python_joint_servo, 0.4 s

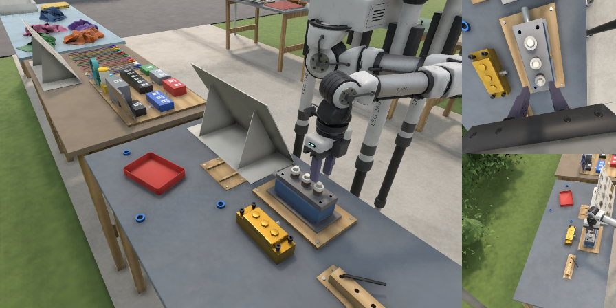R joints -109 96 84 131 82 91 68, 502 245 155, 0 1 -100, -100 1 0, 38. Torso joints 670. Base. Camera 1037 599 639, -48 -66 -58, -81 58 0
arm.servo_j([-1.903, 1.668, 1.468, 2.291, 1.436, 1.584, 1.184])
arm.gripper.move(0.038)
torso.move(0.670)
base.move(0.000, 0.000, 0.000)

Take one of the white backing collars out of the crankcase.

arm.servo_j([-1.909, 1.655, 1.498, 2.298, 1.461, 1.573, 1.186])
